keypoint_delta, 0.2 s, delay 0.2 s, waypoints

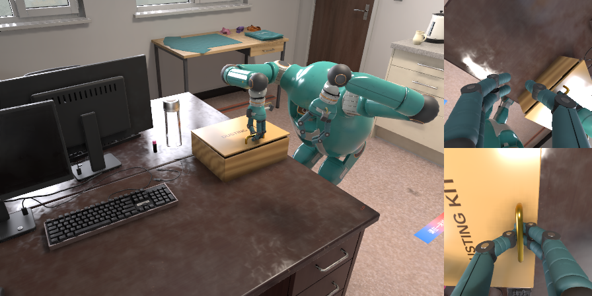R 141 666 1219, 0 100 0, 56 0 -83, 0, tips 0 0 144, 12 2 146, -12 3 144. L 312 566 1041, -25 97 6, -94 -26 24, 23, tips 0 21 145, 12 -20 146, -12 -20 146. Base. Camera 810, 0 51 86, 100 -1 0

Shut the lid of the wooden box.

R500505501501499498502499498t500519488i500485492m500487493 L501500501503501497494499499t500499500i500500500m500500500 B500500500
